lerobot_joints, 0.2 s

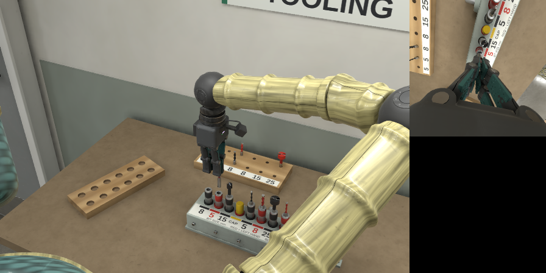R joints 133 51 45 110 -68 -74 -13, 692 -303 190, -1 0 -100, -86 52 0, 3. Torso joints 624. Base. Camera -268 -241 942, 83 -3 -56, -5 -100 -2
{"j1.pos": 132.9, "j2.pos": 50.9, "j3.pos": 45.5, "j4.pos": 109.7, "j5.pos": -68.1, "j6.pos": -74.4, "j7.pos": -13.4, "grip.pos": 3, "t1.pos": 624.2, "forward.pos": 0.0, "left.pos": 0.0, "turn_left.pos": 0.0}

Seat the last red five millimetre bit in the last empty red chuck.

{"j1.pos": 132.8, "j2.pos": 50.9, "j3.pos": 45.4, "j4.pos": 109.8, "j5.pos": -68.1, "j6.pos": -74.3, "j7.pos": -13.3, "grip.pos": 0, "t1.pos": 624.2, "forward.pos": 0.1, "left.pos": 0.0, "turn_left.pos": 0.0}
